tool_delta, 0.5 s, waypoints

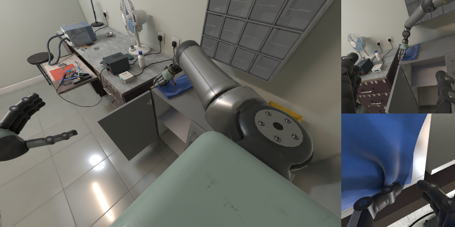R -65 571 735, -49 87 10, -74 -36 -57, 24, tips 0 -2 141, 23 104 128, 0 40 147, -23 49 147. L -364 304 229, 55 8 83, 73 43 -53, 126, tips 0 76 145, 23 -74 147, 0 -74 147, -23 -74 147. Camera 1391, 0 78 63, 100 0 0

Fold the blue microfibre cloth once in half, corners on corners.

R497507490507504499505t500498501i500501499m500503500r500500500 L500500500500500500500
